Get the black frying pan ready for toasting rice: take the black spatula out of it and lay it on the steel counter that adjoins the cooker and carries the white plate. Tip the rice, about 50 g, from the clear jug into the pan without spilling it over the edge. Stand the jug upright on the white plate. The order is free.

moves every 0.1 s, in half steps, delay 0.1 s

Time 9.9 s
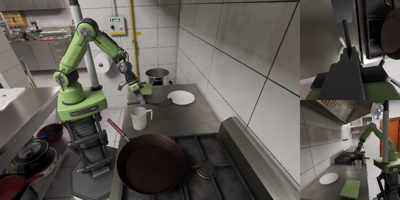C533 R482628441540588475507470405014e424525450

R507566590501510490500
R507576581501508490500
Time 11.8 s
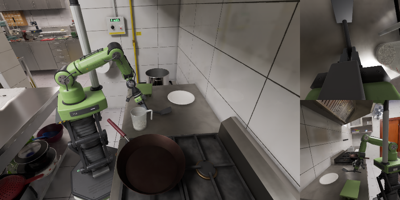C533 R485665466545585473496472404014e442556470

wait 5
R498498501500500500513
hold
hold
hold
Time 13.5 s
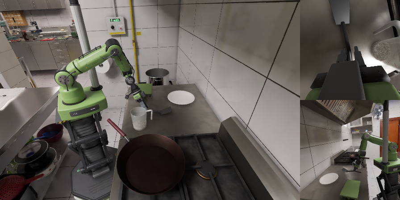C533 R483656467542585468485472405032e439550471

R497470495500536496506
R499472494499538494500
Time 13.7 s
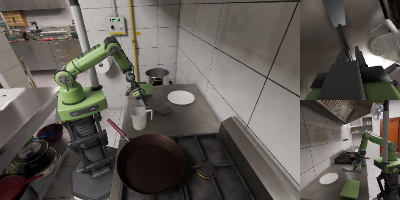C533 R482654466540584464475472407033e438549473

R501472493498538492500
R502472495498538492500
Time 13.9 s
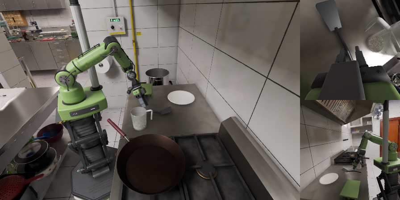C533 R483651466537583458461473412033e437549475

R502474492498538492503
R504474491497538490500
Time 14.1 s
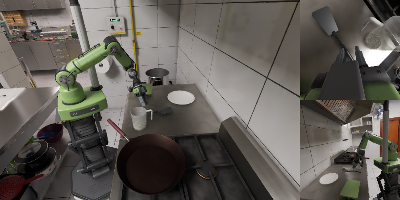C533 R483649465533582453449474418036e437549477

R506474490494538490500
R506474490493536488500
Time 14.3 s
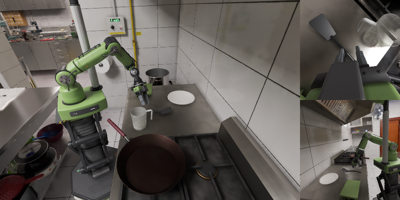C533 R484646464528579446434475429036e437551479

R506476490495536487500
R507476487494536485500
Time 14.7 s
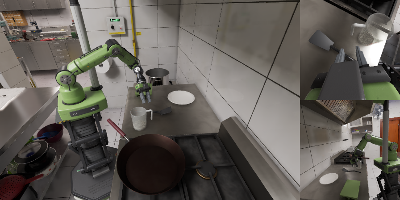C533 R486641461520574436416479450036e437555484

R511480487491534484500
R512482484490534483500
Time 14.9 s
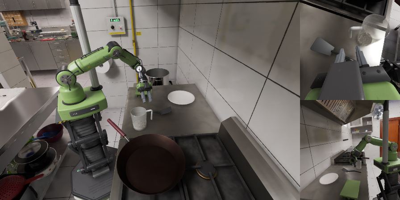C533 R488639460516571431409483461036e437560487

R512486484491530484500e497550536
R510488485492524486500
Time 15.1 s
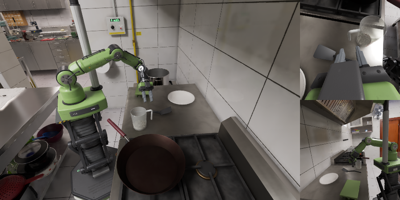C533 R489639459513569429406486470036e437565490

R508492486493518488500
R507500487495512491500
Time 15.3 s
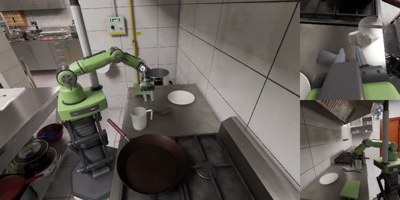C533 R490638458511566426403490477036e437569492

R506504490
R501502493499502498500
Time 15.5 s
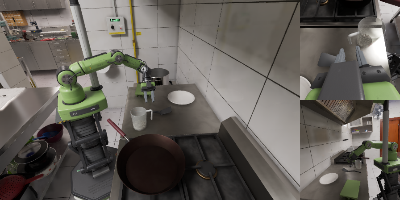C533 R491639457510565425403492479036e438572493

hold
hold
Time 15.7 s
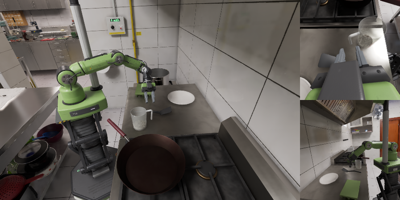C533 R491639456510565425402492480036e438572493

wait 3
R498498497
hold
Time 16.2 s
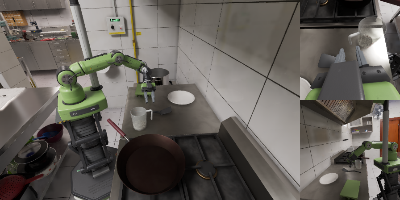C533 R491639456510565425402492480036e438572493

hold
hold
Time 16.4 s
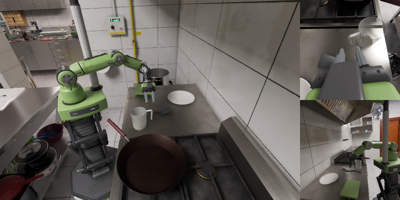C533 R491639456510565425402492480036e438572492

R497506490
R499516478
R502534455
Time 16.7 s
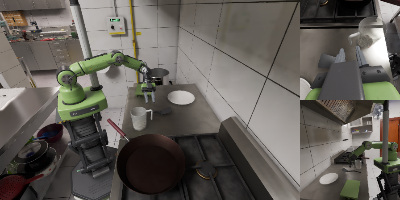C533 R491640455510565425402492480036e439572491

R502546439
R503552436
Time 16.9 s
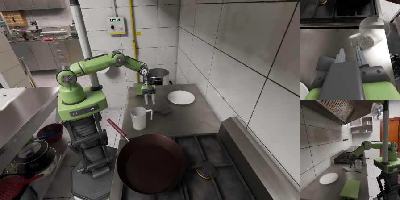C533 R492644450510565425402492480036e441574487

R504546445500500500494
R501532461
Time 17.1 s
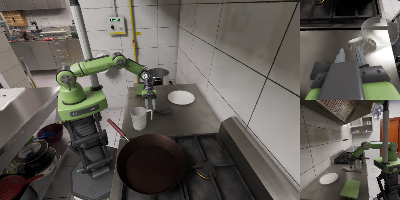C533 R493650443510565425402492480036e443576483

R501518477
R499506489
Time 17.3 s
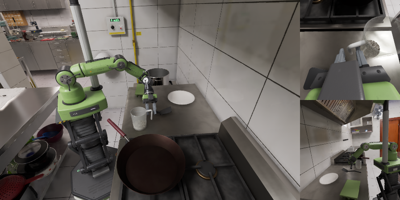C533 R493653439510565425402491480036e444578481

hold
hold
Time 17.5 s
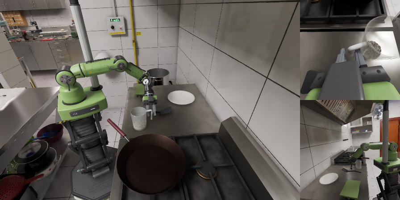C533 R493654439510565425402491480030e444578481

R497496499500500500470
hold
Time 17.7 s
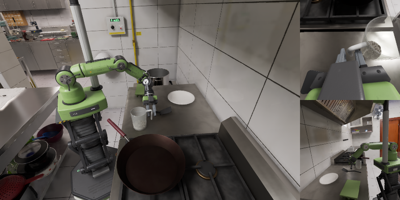C533 R493654439510565425402492480023e444578481

hold
hold
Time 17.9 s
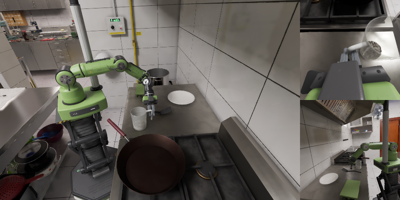C533 R493654438510565425402492480011e444578481

R496494500
R496486500
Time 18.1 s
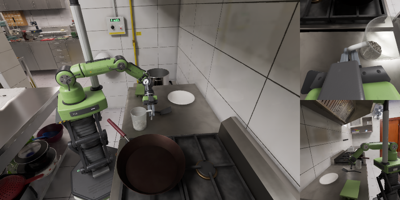C533 R493654438510565425402492480011e444578481

R496472500502498499500
R497456502501496497500
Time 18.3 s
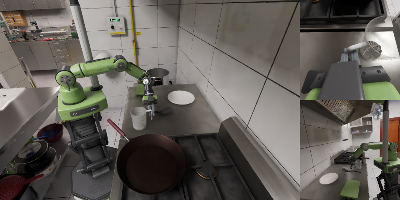C533 R493652439510565425402492480011e444575480

R495438503502494495500e487432498
R494422506504492491500
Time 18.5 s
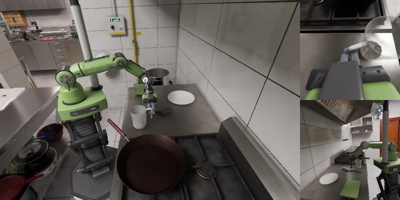C533 R493648439513566426403494478011e443568480

R493408504507488487500
R492404502507484484500
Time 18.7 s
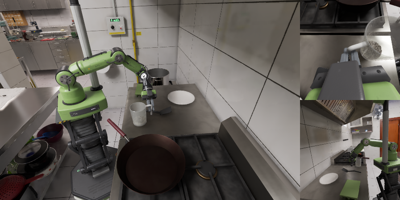C533 R493639440518567428403498474011e440556477

R491410500506484485500
R493424499507488487500
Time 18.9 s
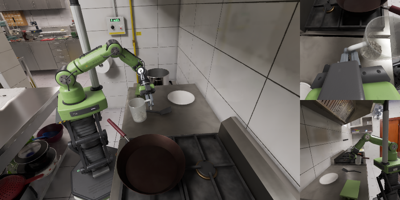C533 R493629440527567431405505468011e436545474

R496444497505492493500
R496462497504494495500
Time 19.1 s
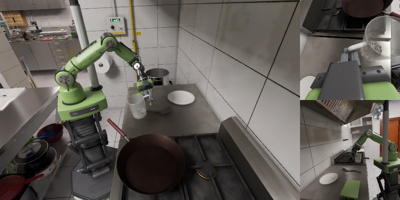C533 R492622439533568434407510464011e433539471

R496478497501496497500
hold
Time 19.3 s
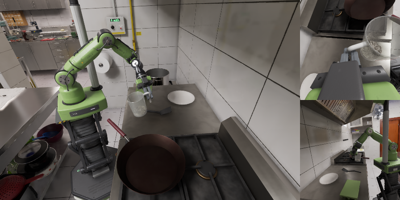C533 R492619439535568436408512463011e431536470

hold
hold
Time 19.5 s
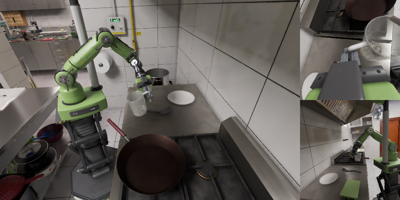C533 R492619439535568436408512462011e431536470

hold
hold
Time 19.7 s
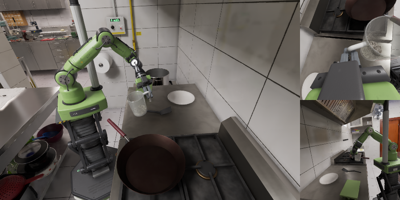C533 R492619439535568436408512462011e431536470

R497490499503498496500
R501480497505496493500
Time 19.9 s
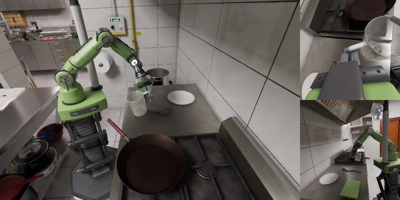C533 R492619439536568436408512462011e431536469

R507468492510494485500
R512460484513490479500
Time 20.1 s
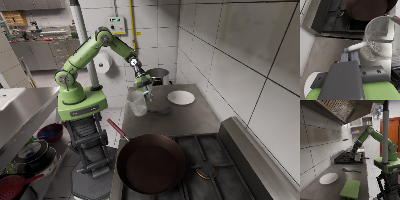C533 R493617439539568438410517461011e428532467

R516456471518488474500
R518456458519488473500
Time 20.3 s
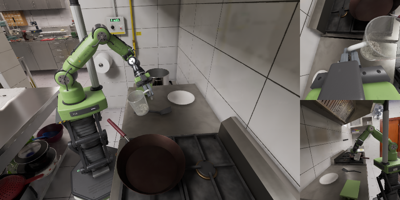C533 R495612437548568444413527459011e425527461

R521458447521488472500
R523462439523488471500
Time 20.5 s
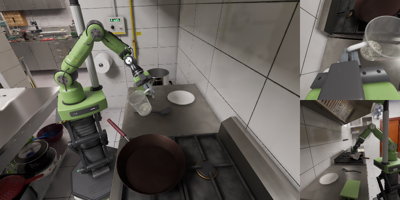C533 R497608432557566452418539457011e421523454

R524466432524488473500
R522470428524488473500
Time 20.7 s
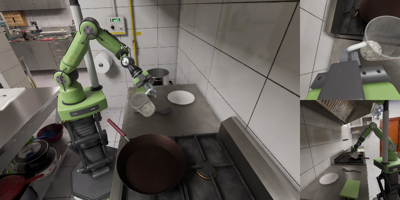C533 R500605425566564460425551458011e417520446

R520474425524488473500
R519480423525488475500
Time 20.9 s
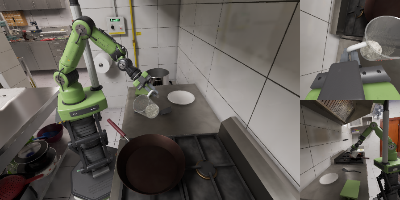C533 R503602418574560469432562460011e414520438

R517484420525488475500
R515488416527488474500
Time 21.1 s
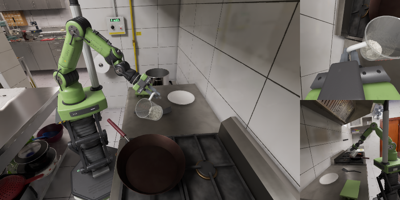C533 R505601410580556478440572464011e413522428

R514492410527490474500
R513496408527490475500
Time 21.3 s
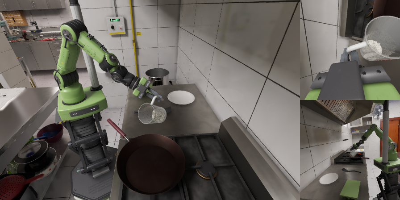C533 R507600398587548488451582471011e411526417

R510502412527490475500
R506504416529490474500
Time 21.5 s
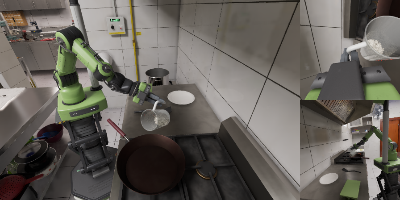C533 R509600391590543494457587477011e410533407

R499506425529490474500
R491508431529490474500
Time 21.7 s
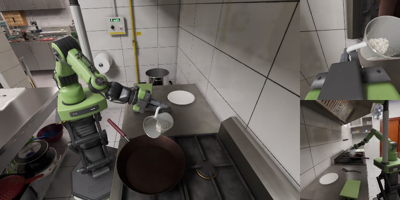C533 R509600382594535501466593486011e409542397

R484508443530490476500
R477506451530492476500
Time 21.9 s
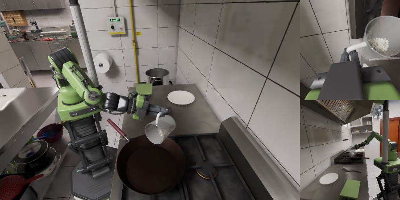C533 R509602375596526508474596495011e406552389

R475502459528494477500
R473504465529494479500
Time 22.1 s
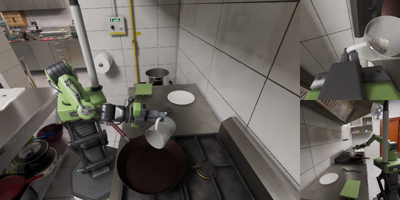C533 R507602370598517513482598505011e403561384

R473504469526496481500
R475504473524498482500
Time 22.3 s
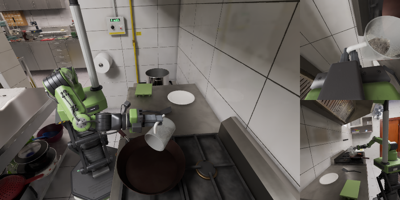C533 R504603366598509517489598515011e401570380

R476502474522498483500
R479504475522498486500
